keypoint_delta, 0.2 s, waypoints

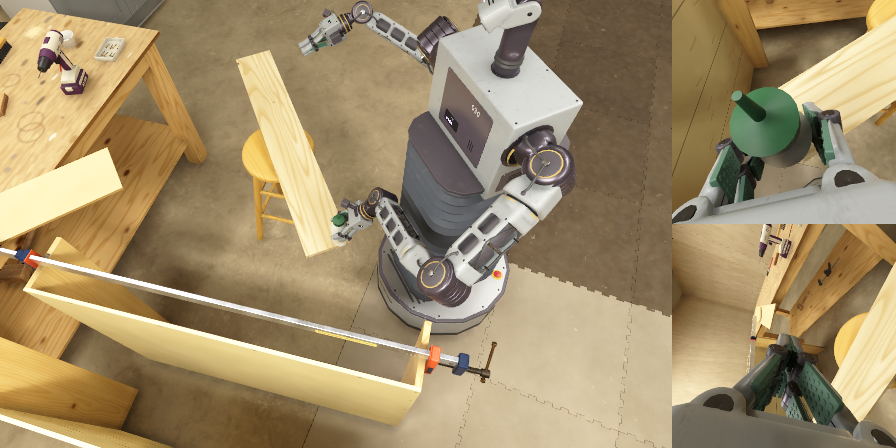R -167 1046 1326, -89 33 -32, 31 94 12, 0. L -64 1366 761, -64 77 0, -2 -2 100, 58. Camera 2119, -5 87 50, 100 5 0

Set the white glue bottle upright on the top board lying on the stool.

R501500499499499501499499501 L440490574506500506494500518
